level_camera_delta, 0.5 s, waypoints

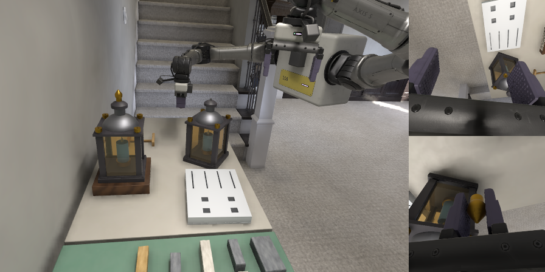R -80 394 1149, 0 100 0, 0 0 100, 23. L 207 120 625, 0 100 0, -97 0 26, 94. Base. Camera 603, 3 43 90, 100 -7 0

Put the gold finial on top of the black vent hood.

R580418428500500499492 L500500500 B500500500
